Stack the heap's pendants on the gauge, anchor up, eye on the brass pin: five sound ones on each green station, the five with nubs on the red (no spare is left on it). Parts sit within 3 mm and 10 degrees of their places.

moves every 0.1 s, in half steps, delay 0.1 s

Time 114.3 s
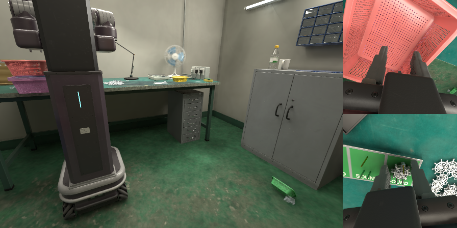C518 R320540619500600500567500575045e344425589 L267483540500600500580500561043e289366511

hold
R501490498
R501474498
R501462498
R503458500
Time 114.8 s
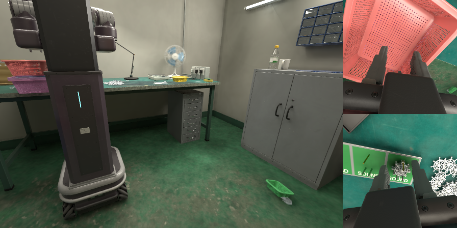C518 R320537619500600500567500575042e344423589 L267483540500600500580500561043e289366511

R508460499
R518462496
R544454491
R580436483
R605426477
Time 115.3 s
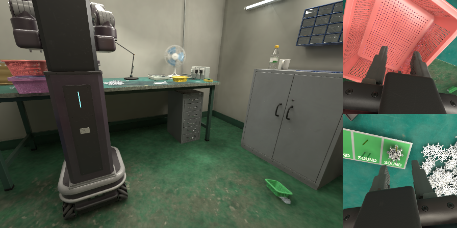C518 R327525618499600500567500575042e348411588 L266483541500600500580500561043e289366511

R617426475498504499500
R621434473497508498500
R623444473495512496500
R628454474495514496500
R632460472494514498500
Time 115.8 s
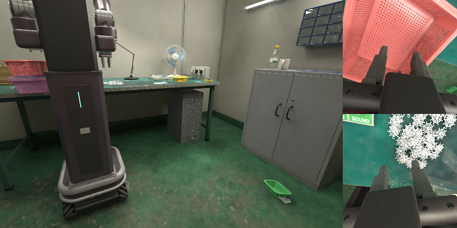C518 R358508612500600499571501570042e368389585 L267483540500600500580500561043e289366511

R633464470492514497500
R633470470494514495500
R633474470495514496500
R633476470495514496500
R634476469494512495500
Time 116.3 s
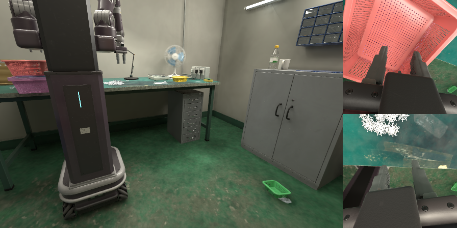C518 R394500605500600494580504560042e392379581 L267483540500600500580500561043e289366511

R634476466495512494500
R631478459495514494500
R629478449495514494500
R624480439494514495500
R619482429495514496500
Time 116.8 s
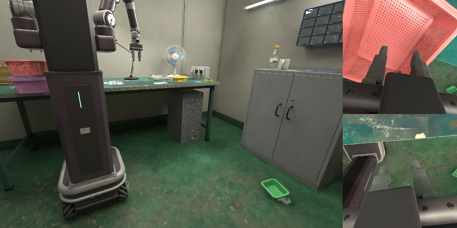C518 R429494594502599490587504550042e413375573 L267483541500600500580500561043e289366511

R616482423496512495500
R613482417495512494500
R603484417495514494500
R591488426495512494500
R572490442494508495500
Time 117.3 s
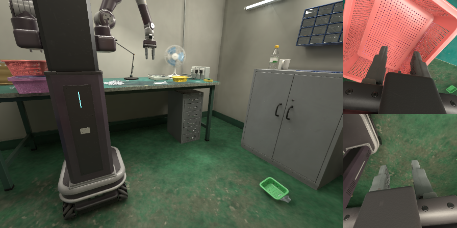C518 R459490574503599486592503539042e429373560 L267483540500600500580500561043e289366511

R547492461495506496500
R527494478
hold
hold
hold
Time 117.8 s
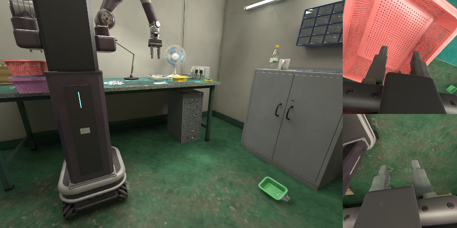C518 R468489566504599484593502535042e434374555 L267483540500600500580500561043e289366511

hold
hold
R497498498
hold
hold
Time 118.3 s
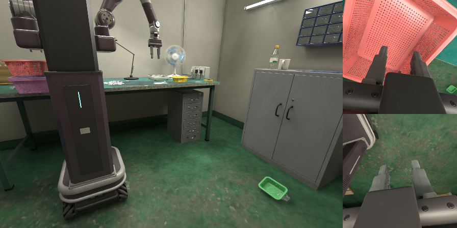C518 R468489566504599484593502536042e434374555 L267483540500600500580500561043e289366511

hold
hold
hold
hold
hold
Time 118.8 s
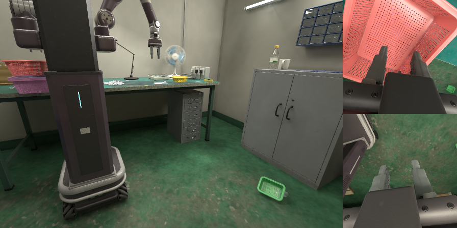C518 R468489566504599484593502535042e434374555 L267483540500600500580500561043e289366511

hold
hold
hold
hold
hold
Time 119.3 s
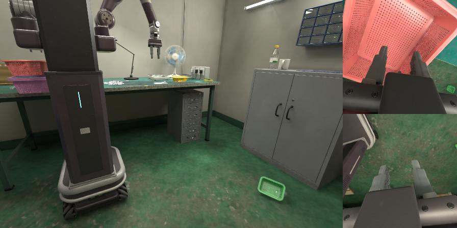C518 R468489566504599484593502535042e434374555 L267483540500600500580500561043e289366511

hold
hold
hold
hold
hold
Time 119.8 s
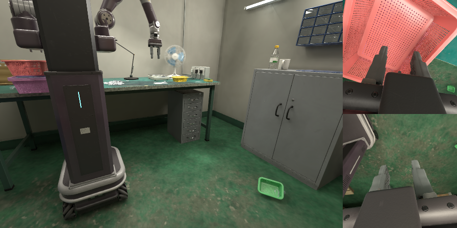C518 R468489566504599484593502535042e434374555 L267483540500600500580500561043e289366511

hold
hold
hold
hold
hold
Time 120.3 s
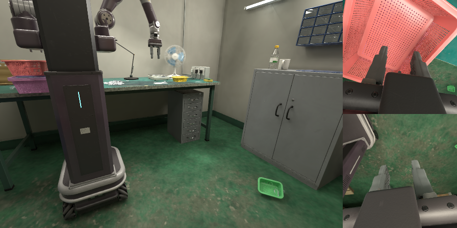C518 R468489566504599484593502535042e434374555 L267483540500600500580500561043e289366511

hold
hold
hold
hold
hold
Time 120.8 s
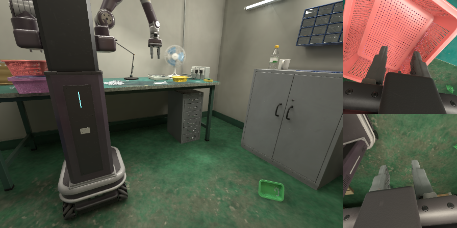C518 R468489566504599484593502535042e434374555 L267483540500600500580500561043e289366511

hold
hold
hold
hold
hold
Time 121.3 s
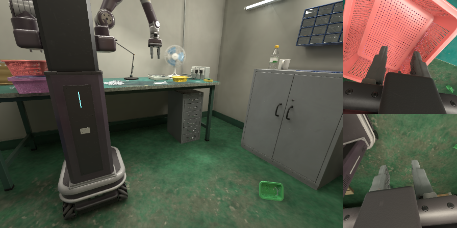C518 R468489566504599484593502535042e434374555 L267483540500600500580500561043e289366511

hold
R502498497501514496540
R509496494501532488540
R517492490503558480540
R524488488506582472523
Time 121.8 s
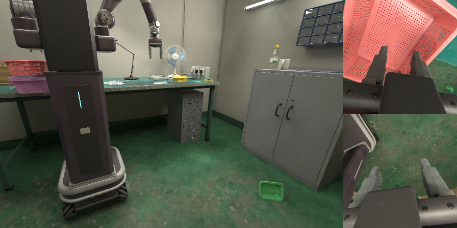C518 R469488566507598484598496519082e434374555 L267483540500600500580500561043e289366511

R528486486510592467500
R528486486513594467500
R528486486515596466500
R530486487518594466500e495496494
R528486486521594466500e495496494
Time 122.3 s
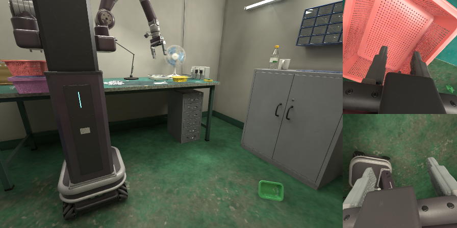C518 R477485562521596483573473437094e432373552 L267483540500600500580500561043e289366511

R528486486524592465500
R528488486527592465500
R527486488529590465500
R524486488530582467500
R521488489528568473500
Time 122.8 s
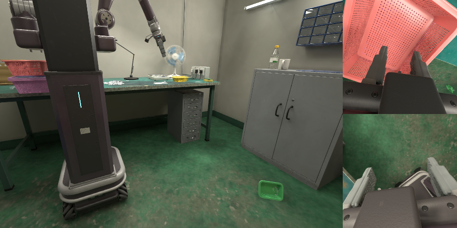C518 R485482559536591482492484402094e429373549 L267483540500600500580500561043e289366511

R516492492520548480500
R509494494512530487500
R504496498506514495500
hold
hold
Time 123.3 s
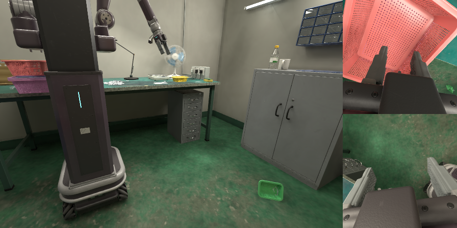C518 R488481558542589482459500409094e427375547 L267483540500600500580500561043e289366511

hold
hold
hold
hold
hold
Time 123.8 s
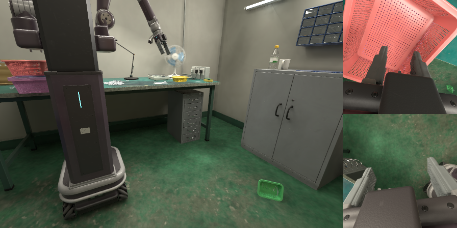C518 R488481558542589482460500409094e427375548 L267483540500600500580500561043e289366511

R498498499
hold
hold
hold
hold
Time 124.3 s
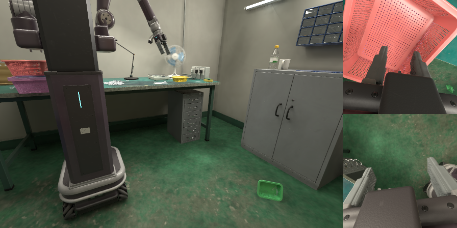C518 R488481558542589482460500409094e427375548 L267483540500600500580500561043e289366511

hold
hold
hold
hold
hold
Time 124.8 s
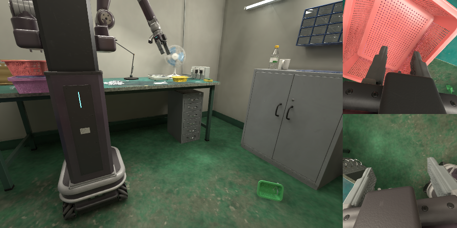C518 R488481558542589482460500409094e427375548 L267483540500600500580500561043e289366511

hold
hold
hold
hold
hold
